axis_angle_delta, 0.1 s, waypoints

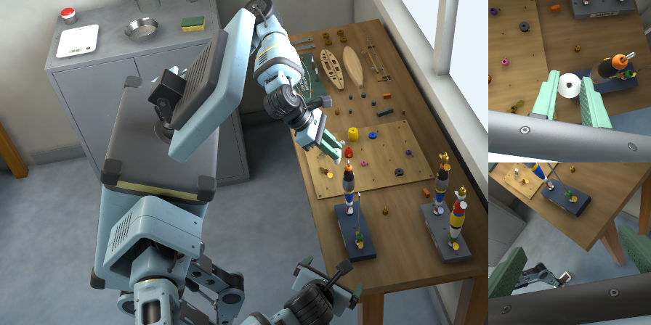R 419 -277 1070, 27 75 -60, 83 -50 -26, 110. L 463 113 1071, 61 -15 -78, -25 -97 -2, 25. Base. Camera 392 -972 2126, -12 71 -70, 99 1 -15

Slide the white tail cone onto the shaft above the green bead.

right position: 0.0 -0.1 0.0; rotation: -0.02 -1.00 0.05 0.6
left position: -0.9 -8.0 7.0; rotation: -0.77 0.64 0.08 0.5; gripper: 2.2
base: -0.1 0.0 0.0
